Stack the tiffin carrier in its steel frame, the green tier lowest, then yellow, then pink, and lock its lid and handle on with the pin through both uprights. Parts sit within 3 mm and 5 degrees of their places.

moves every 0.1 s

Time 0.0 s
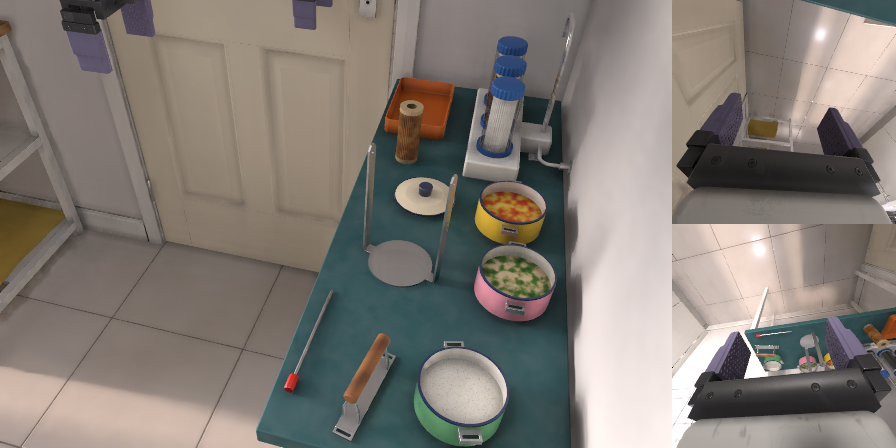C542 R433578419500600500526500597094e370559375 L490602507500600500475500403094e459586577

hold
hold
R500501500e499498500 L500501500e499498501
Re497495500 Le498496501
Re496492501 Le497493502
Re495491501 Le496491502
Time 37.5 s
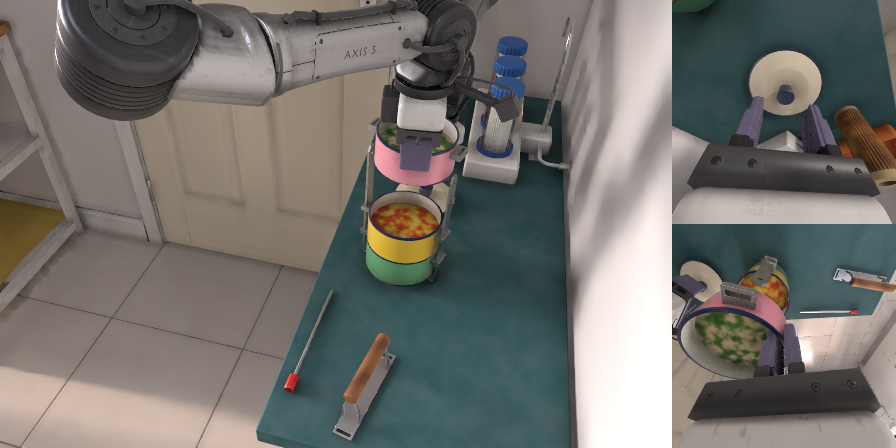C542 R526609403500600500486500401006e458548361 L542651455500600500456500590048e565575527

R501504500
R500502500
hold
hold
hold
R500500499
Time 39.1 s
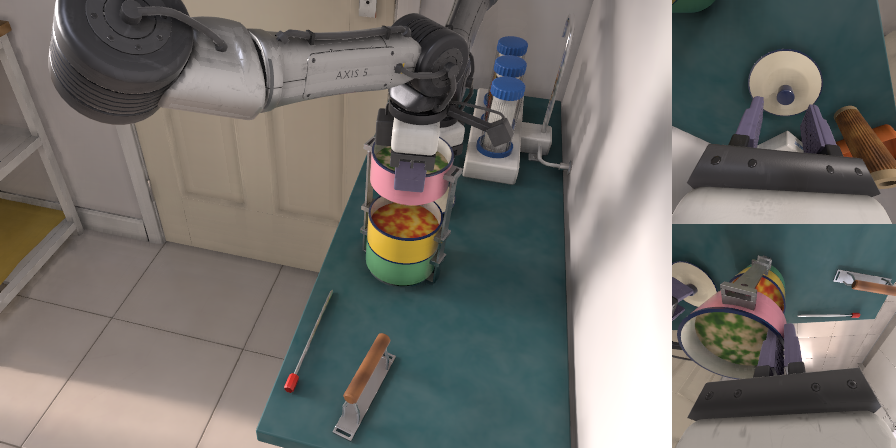C542 R525616401500600500486500401006e457549361 L542651454500600500456500590048e565575527

R500504500
R500503500
hold
hold
hold
R500504500
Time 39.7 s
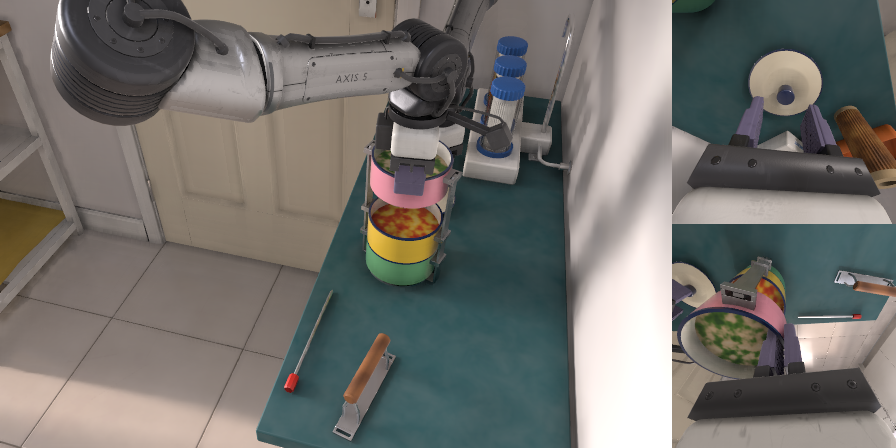C542 R525617401500600500486500401006e457550362 L542651455500600500456500590048e565575527

R500509500
R500517501 L500503500
R500523501 L500507500
R500523500 L499512501
R500518499 L499517501
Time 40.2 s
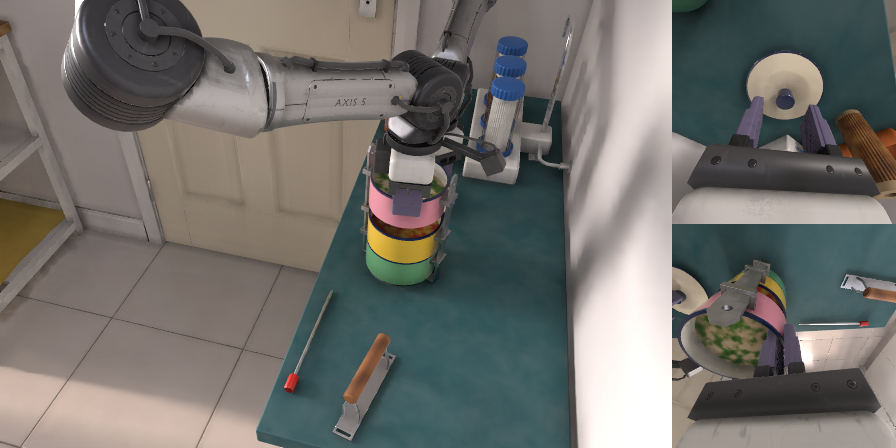C542 R525627401500600500486500401006e457553364 L541654455500600500456500590048e564575526

R500512500 L499519501
R500509500 L500519500
R501507500 L500514500
R500505500 L500509499
R500502500 L500504500
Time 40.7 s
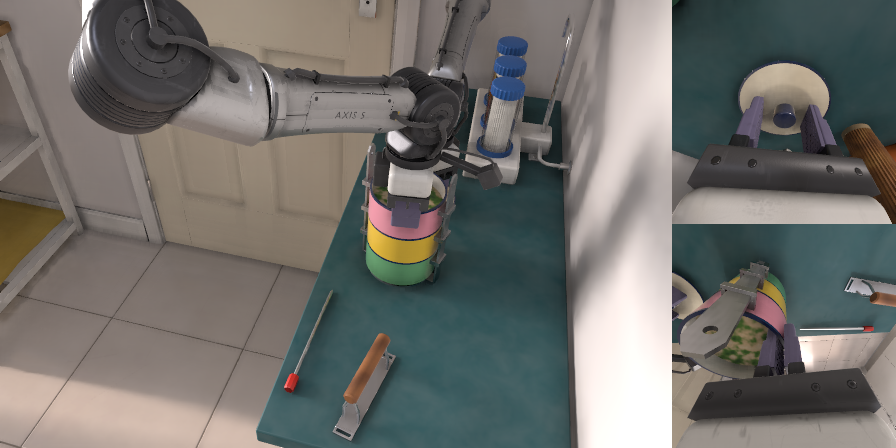C542 R525632401500600500486500401006e458555366 L541662455500600500456500590048e561577524

hold
L500500500
R500500500
R500501500500500500514 L500500499500500500460
L500500500500500500460
L500500500500500500460
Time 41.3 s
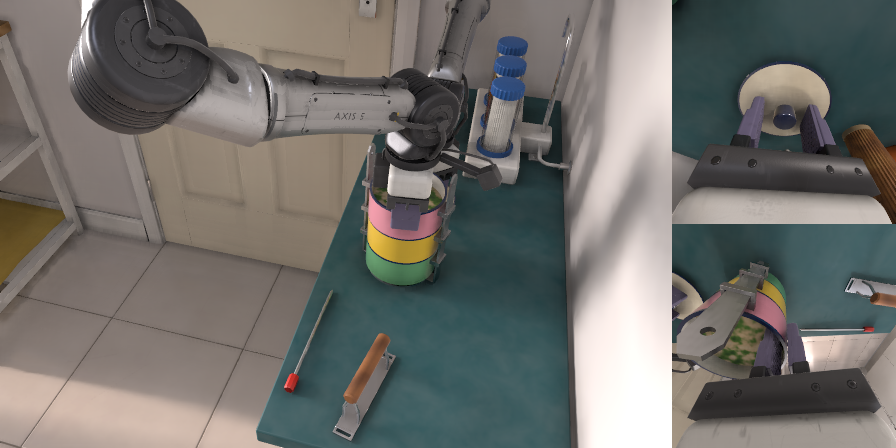C542 R525632401500600500486500401016e458555366 L541662455500600500456500590042e561577524

R500500500 L500500500500500500460
L500500500500500500463
hold
hold
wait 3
R500495500500500500522 L500494500
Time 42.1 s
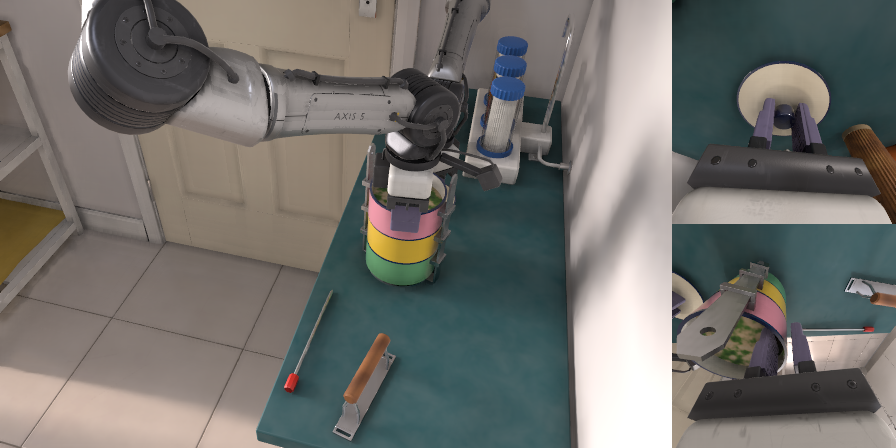C542 R525632401500600500486500401020e458555366 L541662455500600500456500590024e561577524

R500488499500501500500 L500487500
R499480494500506500500 L501476499e513493505
R497477490500511500500 L501466499
R496480485500516500500 L501456499
R495487483500518500500 L500450500
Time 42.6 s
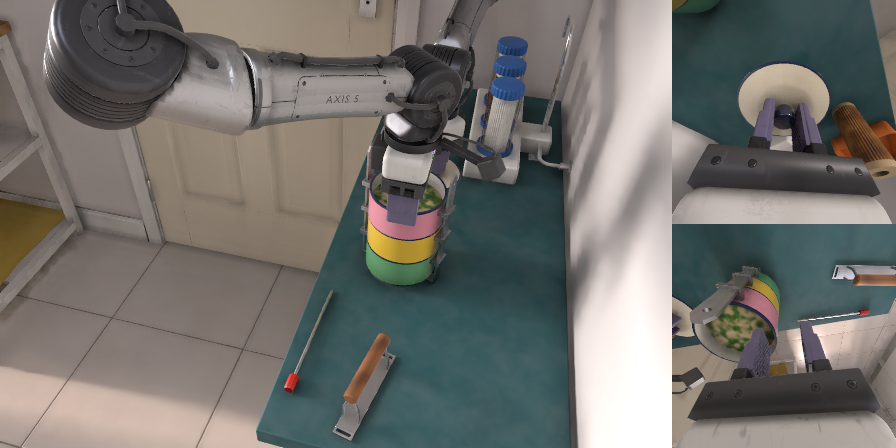C542 R524622396500600500469500405042e454552363 L541645455500600500456500590024e567574527

R494494482500520500500 L499448500
R494499481500520500500 L499449498
R494501481500520500500 L496455489500502500500
R494502481500520500500 L493462478500503500500
R494504481500520500500 L488467467500504500500
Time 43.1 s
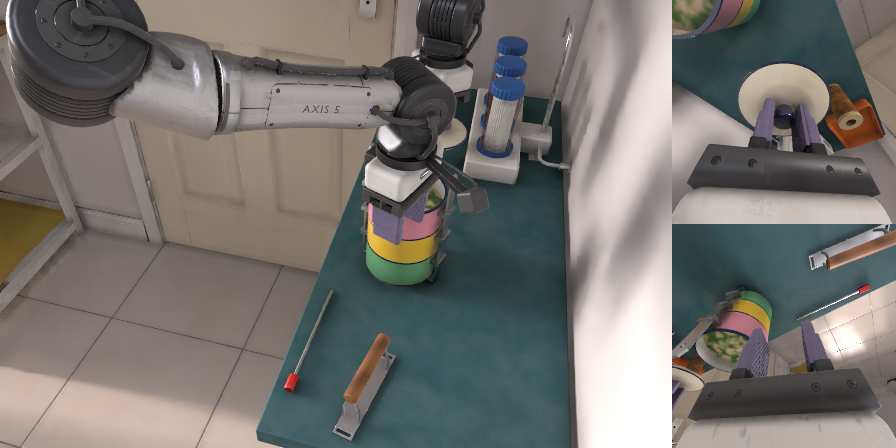C542 R521622386500600500437500422042e448550361 L539622449500600500458500591024e573569525

R494505480500520500500 L486469460500505500500
R494506481500520500500 L485470457500506500500
R494506482500520500500 L485470456500506500500
R494507481500520500500 L485473457500506500500
R494507481500520500500 L485478458500505500500
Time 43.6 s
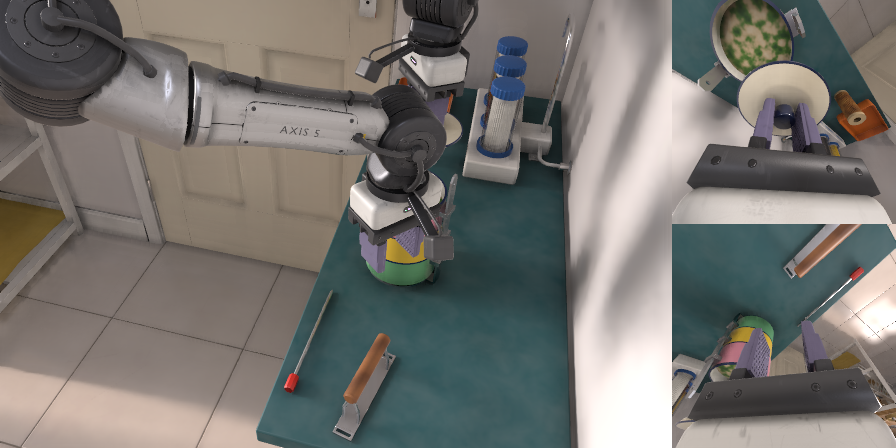C542 R518625376500600500413500450042e443550361 L532607427500600500468500595024e570565502

R494507481500520500500 L487488462500505500500
R495507482500519500500 L489500468500504500500
R494508482500519500500 L493513478500503500500
R494507482500520500500 L495521486
R494507481500520500500 L497525494499501500500
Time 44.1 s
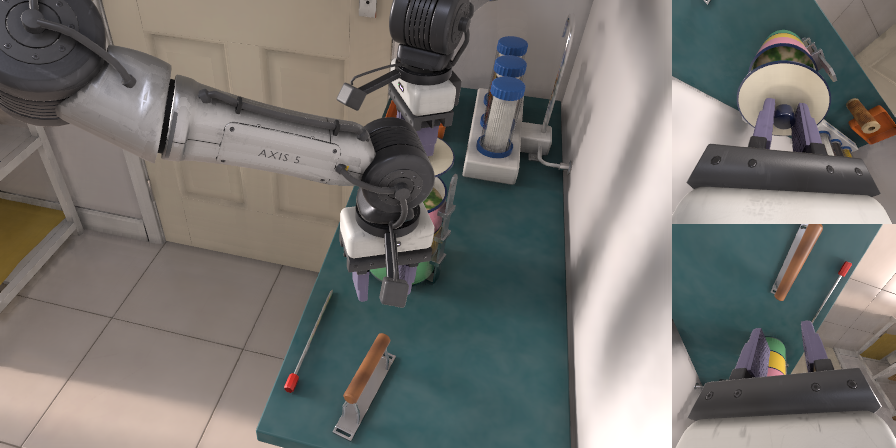C542 R515629368500600500402500480042e440551362 L527610414500600501473499596024e563563488

R494508481500520500500 L499524498
R494509482500520500500 L500517500
R494509482499520500500 L500510500
R495509481499520500500 L500504500
R494510481500520500500 L500502500
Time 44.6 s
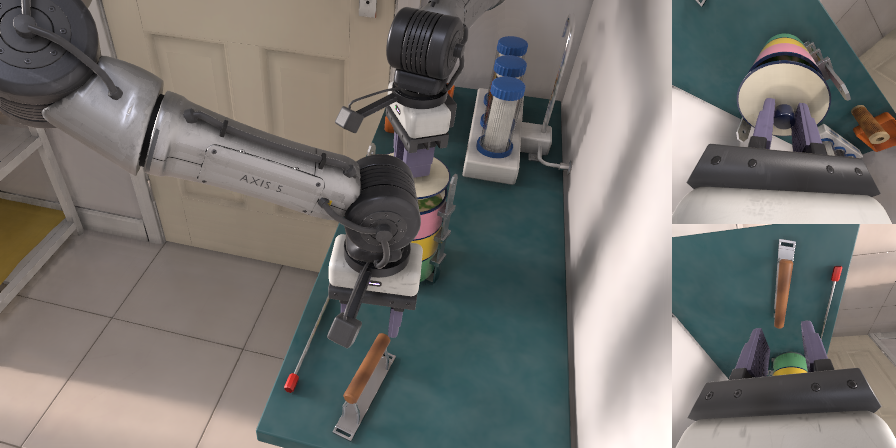C542 R512634357500600500402500520042e438552363 L527618414500600500474500596024e560565488

R494511482500520500500
R495513482500519500500
R496515486500515500500 L500500500
R497515491500510500500
R498513495
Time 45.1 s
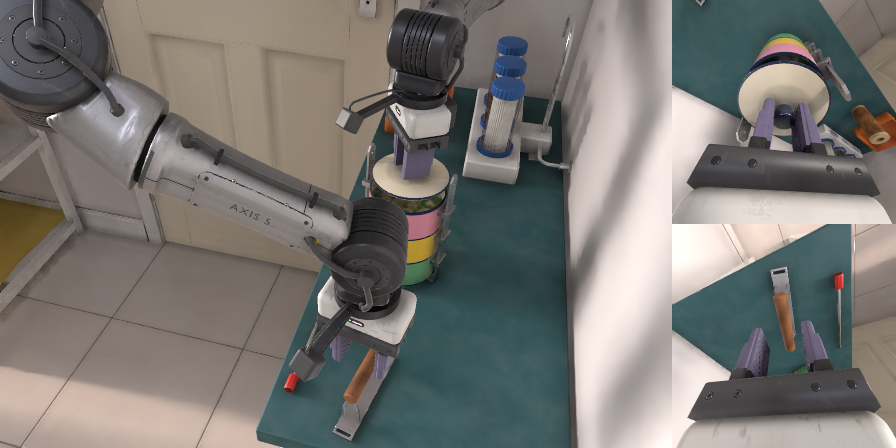C542 R509641350500600500411500546042e439555365 L527618414500600500474500596024e560565488

R500510498
R501506500
hold
hold
hold
R500503500 L501505501
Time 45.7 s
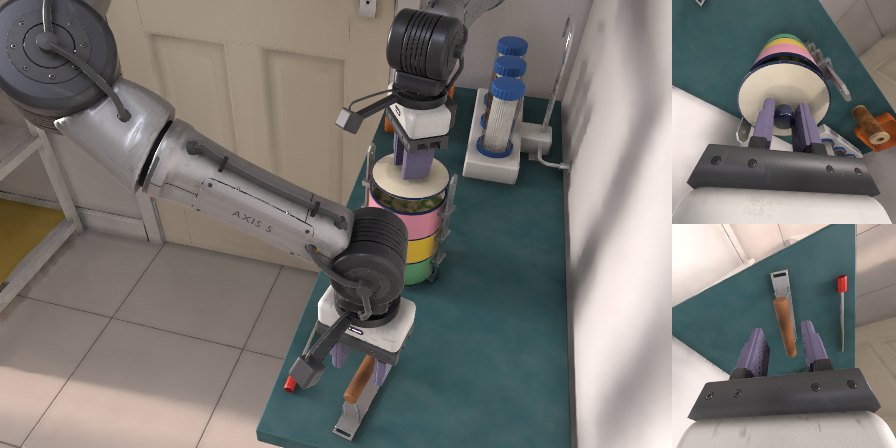C542 R509643350500600500411500545042e441556366 L527618414500600500474500596024e560565488

R500507500500501500500 L501509501
R500513501 L500511501
R500517501 L499510500
R500519501 L500509500
R500519500 L501508500
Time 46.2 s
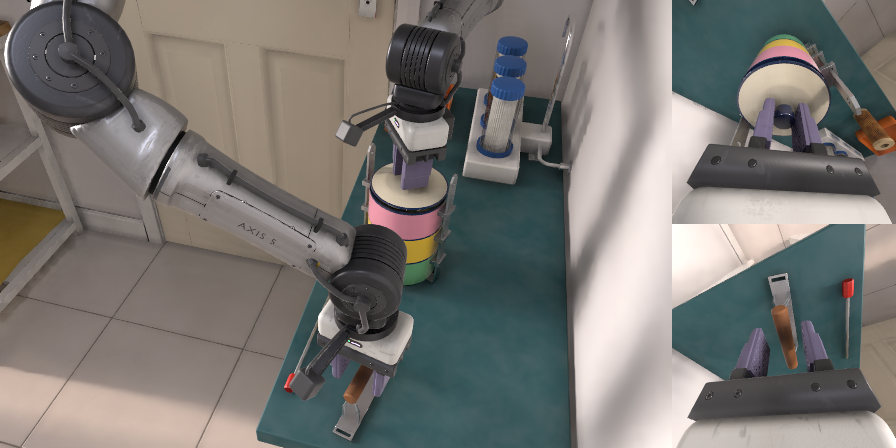C542 R509649350500600500411500546042e443559369 L527623414500600500474500596024e559566489

R500515500
R500509500
R500504500
L500500500
hold
